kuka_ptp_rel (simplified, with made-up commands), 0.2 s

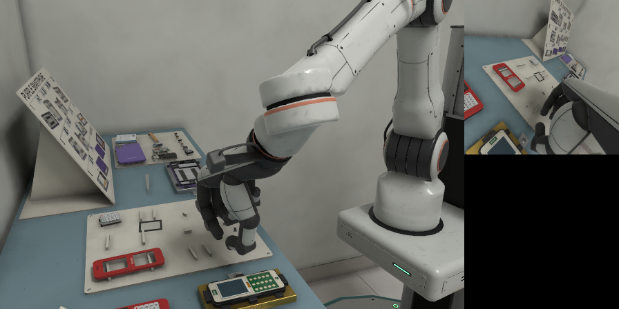R joints -22 15 98 -65 95 86, 584 68 35, -1 0 -100, 14 -99 -1, 7, tips 24 46 154, 25 87 156, 9 62 105, -14 57 93, -31 55 84. Torso joints 360. Base. Camera 829 577 394, -43 -84 -34, -89 45 -1

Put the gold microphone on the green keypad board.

PTP_REL {A1 3.52, A2 -6.85, A3 8.79, A4 1.09, A5 -9.46, A6 -2.01}
GRIP(2.7)
SET_thumb({thumb_x 0.0, thumb_y 4.1, thumb_z -0.2})
SET_index({index_x -0.1, index_y -2.9, index_z -0.7})
